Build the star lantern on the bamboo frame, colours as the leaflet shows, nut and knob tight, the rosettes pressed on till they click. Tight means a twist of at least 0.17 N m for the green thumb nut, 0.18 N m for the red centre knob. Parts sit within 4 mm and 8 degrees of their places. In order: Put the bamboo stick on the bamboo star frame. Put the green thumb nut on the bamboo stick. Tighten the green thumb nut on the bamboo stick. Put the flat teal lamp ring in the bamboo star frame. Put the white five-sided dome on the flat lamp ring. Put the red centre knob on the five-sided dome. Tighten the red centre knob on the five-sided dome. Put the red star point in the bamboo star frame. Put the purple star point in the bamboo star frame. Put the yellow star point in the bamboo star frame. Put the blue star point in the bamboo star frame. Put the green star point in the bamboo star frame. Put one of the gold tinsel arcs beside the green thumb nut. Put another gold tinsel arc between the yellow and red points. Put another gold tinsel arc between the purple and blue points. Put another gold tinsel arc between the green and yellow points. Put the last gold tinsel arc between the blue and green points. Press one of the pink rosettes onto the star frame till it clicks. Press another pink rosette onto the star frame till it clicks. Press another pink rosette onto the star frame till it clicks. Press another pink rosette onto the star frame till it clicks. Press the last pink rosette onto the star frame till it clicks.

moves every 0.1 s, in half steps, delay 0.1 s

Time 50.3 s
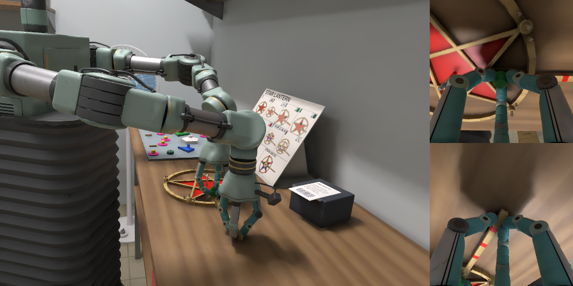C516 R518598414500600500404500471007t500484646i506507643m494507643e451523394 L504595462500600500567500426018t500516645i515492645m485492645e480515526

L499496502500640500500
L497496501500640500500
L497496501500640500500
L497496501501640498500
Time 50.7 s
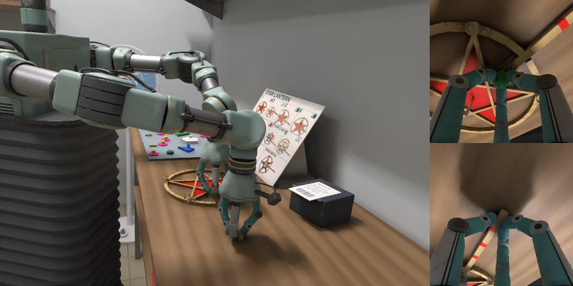C516 R518598414500600500404500471007t500484646i506507643m494507643e451523394 L504595463500600500492500400018t500516645i515492645m485491645e480513525

L497496501501640498500
L497496501501640498500
L496496503500640500500
L497496501500640500500
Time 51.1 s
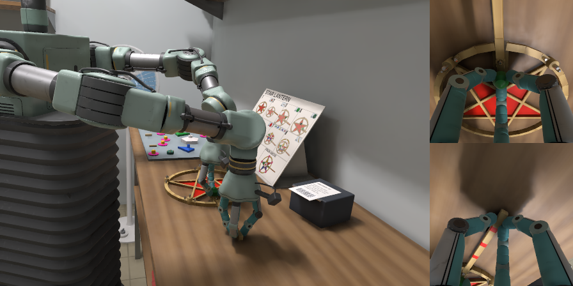C516 R518598414500600500404500471007t500484646i506507643m494507643e451523394 L504595463501600500422500438018t500516645i515492645m485491645e480511524

L499496502500642500500
L499496502501642498500
L499496502501634498500
L497496501501594498500
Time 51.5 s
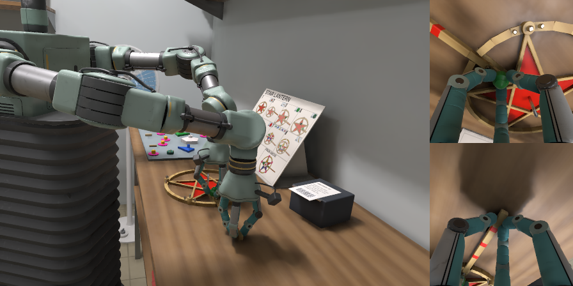C516 R518598414500600500404500471007t500484646i506507643m494507643e451523394 L504595463500600500401500515018t500516645i515492645m485491645e479509524

L497496501500550500500
hold
hold
hold
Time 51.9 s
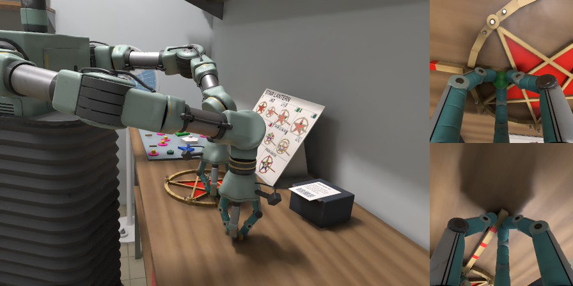C516 R518598414500600500404500471007t500484646i506507643m494507643e451522394 L504595463500600500416500554018t500516645i515492645m485491645e479509524

L497492501t500488494i483509490m517508490
L499488502t500496498i494503497m506503497
L499486502t500501500i501500500m499500500
L499490502500492500500t500502500i502499500m499499500
L499492502500454500500t500503500i502499500m498499500
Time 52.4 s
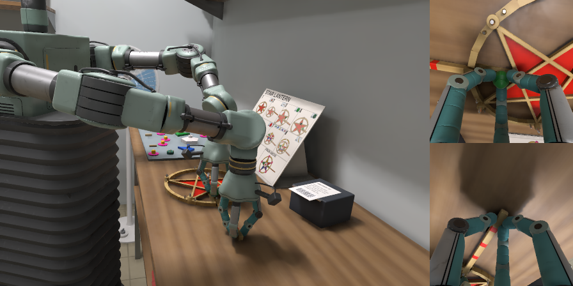C516 R518598414500600500404500471007t500484646i506507643m494507643e451522394 L504594463500600500416500554021t500518645i516491646m484491646e479508524

L499496502500410500500
R495498502 L497498501500376500500i502499500m498499500
R491498500 L496500503500364500500t500502501i503498501m498498501
R489496499 L496498503500362500500t500503501m498498501
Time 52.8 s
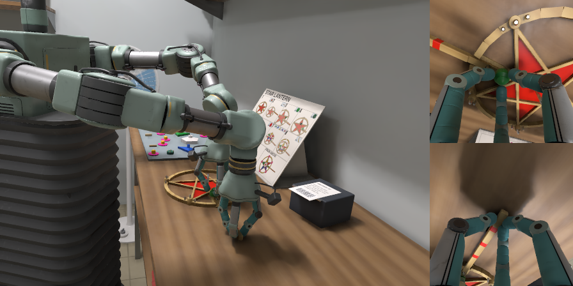C516 R518598414500600500404500471007t500484646i506507643m494507643e451523394 L505594462500600500401500517025t500521645i518490646m482490646e479508524

R487496498 L496496503500360500500m498499501e502520501
R489496499 L496496503500360500500i501499500m498499500
R489496499 L496498503500360500500i501499500
L499498502498360499500t500501500
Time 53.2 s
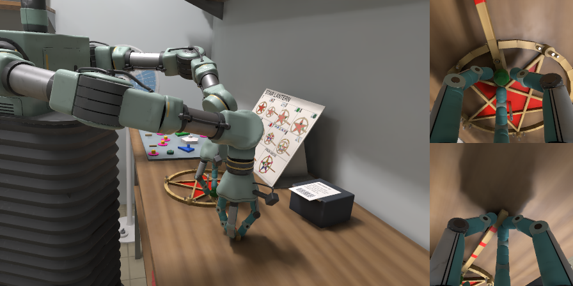C516 R516598414500600500404500471007t500484646i506507643m494507643e450522392 L504594463500600500420500440031t500523646i520489646m480488646e480510524

L499498502498360499500
L497498501500360500500
L496498503500360500500
L497498501500360500500
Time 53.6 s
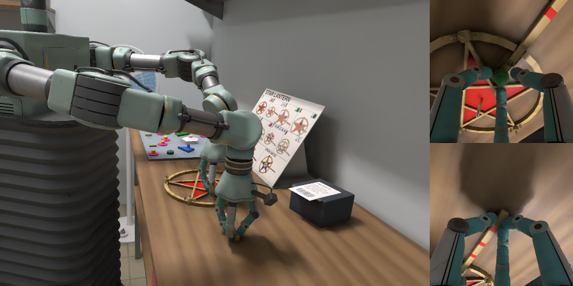C516 R516598414500600500404500471007t500484646i506507643m494507643e450522391 L505594463500600500489500401033t500524646i521488646m479488646e480512525

L497496501500360500500
L497498501500360500500
L496498503500360500500
L498498504500360500500
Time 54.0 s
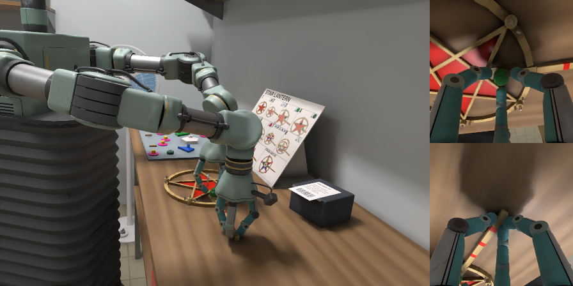C516 R516598414500600500404500472007t500484646i506507643m494507643e450522391 L505594462500600500565500424033t500524646i521488646m479488646e480514526

L498496504498360499500
L499496502500360500500
L497498501500360500500
L497498501500360500500
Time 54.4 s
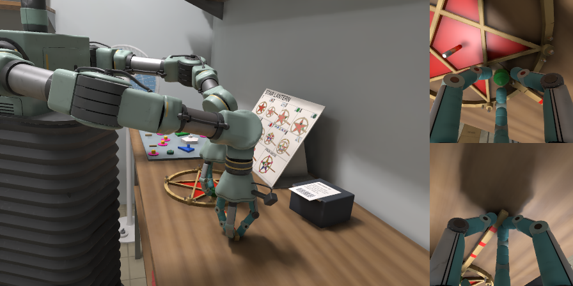C516 R516598414500600500404500472007t500484646i506507643m494507643e450522391 L505594463500600500600500496033t500524646i521488646m479488646e480517527

L497498501500360500500
L496498503500360500500
L497498501500360500500
L497496501500360500500e497532496
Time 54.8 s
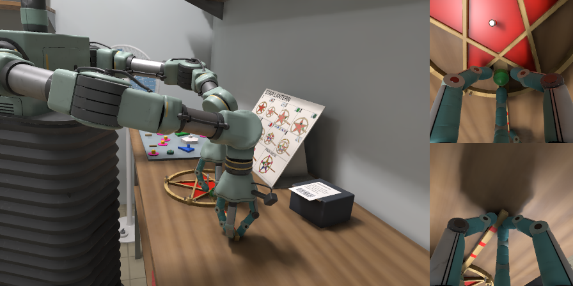C516 R516598414500600500404500472007t500484646i506507643m494507643e450522391 L505594463500600500571500570033t500524646i521488646m479488646e480520528

Ri493491494m508493494 L497496501500360500500
L497496501500360500500
L498498504500368500500
L499498502498406499500
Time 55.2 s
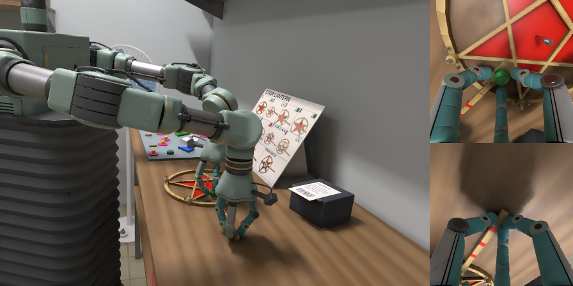C516 R516598414500600500404500472007t500484646i506507643m494507643e450522391 L504594463500600500497500600033t500524646i521488646m479488646e480525528

L498498504498450499500
hold
hold
L497498501
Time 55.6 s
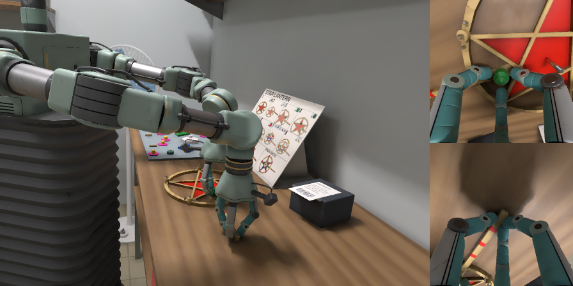C516 R516598414500600500404500472007t500484646i506507643m494507643e450522392 L505594463500600500457500590033t500524646i521488646m479488646e479527529

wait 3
L497498501
hold
hold
L497502501t500496500i496502500m504502500
L496506503
L496506503i496502500
L498504504500506500500t500496500i496502500m504502500
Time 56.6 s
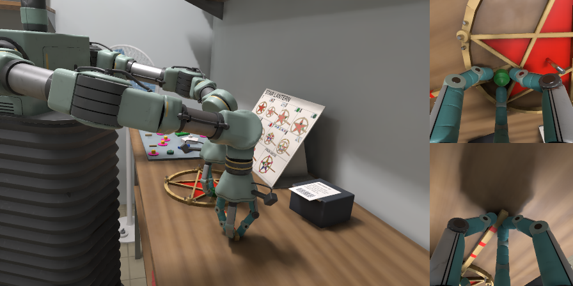C516 R516598414500600500404500472007t500484646i506507643m494507643e450522392 L505595462500600499457500590027t500521646i519489646m481489646e479528529

L499500502501544498500t500498500i497502499m503502499
L499498502501590498500t500490496i486508493m514508493
L499498502501624498500t500486493i481512488m519511489
L499496502500638500500t500488494i484510490m516508491
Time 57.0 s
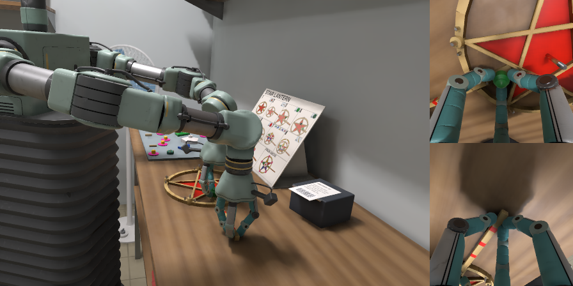C516 R516598414500600500404500472007t500484646i506507643m494507643e450522391 L505596463500600500476500597020t500518646i515490646m484491646e479527528

L497496501500640500500t500487493i484510490m517508490
L497496501500640500500t500486493i483511490m519509489
L497496501501640498500t500485492i481512488m521510487
L497496501501640498500
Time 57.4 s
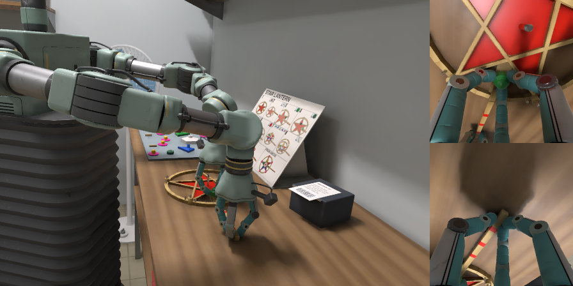C516 R516598414500600500404500472007t500484646i506507643m494507643e450522392 L505596463500600500554500584018t500517645i514491645m485492645e480523528

L497496501501640498500
L497496501500640500500m520510488
L497496501500640500500t500488494i484510490m517508490
L499496502500640500500t500489495i486509492m515507492
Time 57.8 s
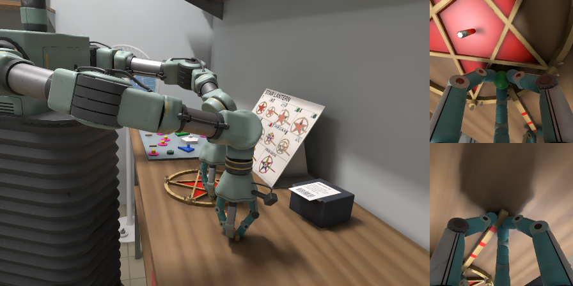C516 R516598414500600500404500472007t500484646i506507643m494507643e450522391 L504596463500600500598500518018t500517645i514491645m485492645e480519527

Ri494490495m508492495 L499496502500640500500t500487494i484510490m518508490
L499494502500640500500t500485492i481512488m520510488
L497496501500640500500m521510487
L496496503500640500500
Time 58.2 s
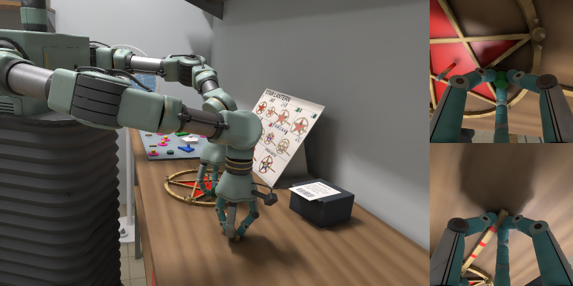C516 R516598414500600500404500472007t500484646i506507643m494506643e450522391 L505596463500600500581500441018t500517645i514492645m485492645e480516526

L497496501501642498500
L497496501500642500500
L497496501500640500500t500485492i480512487m521511487
L496496503500640500500
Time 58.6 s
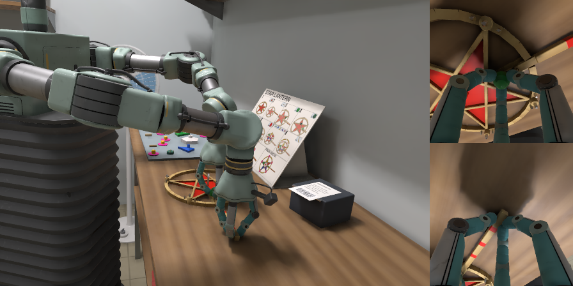C516 R516598414500600500404500472007t500484646i506507643m494506643e450522391 L505596463500600500511500401018t500517645i514492645m485492645e480513525

L498496504500640500500
L498496504500640500500
L499496502500640500500
L497496501500640500500
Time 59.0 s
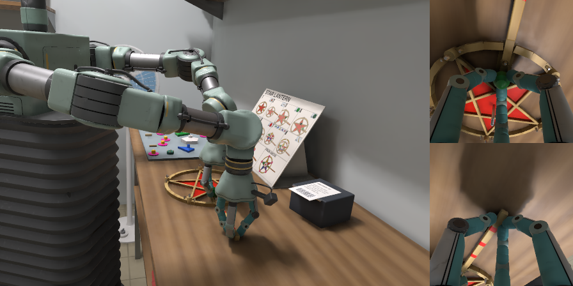C516 R516598414500600500404500471007t500484646i506507643m494506643e450522391 L505596463500600500435500424018t500517645i514492645m485492645e480511524

L497496501500640500500
L496496503500640500500
L498494504500640500500
L499496502500634500500
